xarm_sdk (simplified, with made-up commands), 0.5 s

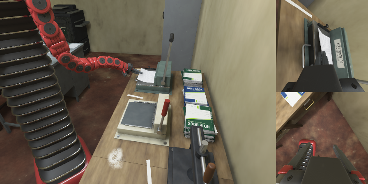R 622 -355 1170, 0 0 -100, 0 -100 0, 80. L 106 755 872, 22 84 -50, 39 40 83, 2. Camera 1107 73 1495, -70 45 -55, 55 83 -2
right.set_servo_cartesian([621.8, -355.1, 1169.5, -179.9, 0.1, 0.0])
right.set_gripper_position(850)
left.set_servo_cartesian([106.1, 754.6, 872.0, 121.2, -14.0, 157.0])
left.set_gripper_position(17)

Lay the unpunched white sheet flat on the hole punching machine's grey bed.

right.set_servo_cartesian([621.6, -355.3, 1169.5, -179.9, 0.1, 0.0])
left.set_servo_cartesian([118.7, 767.0, 876.2, 121.4, -14.1, 157.0])
left.set_gripper_position(187)
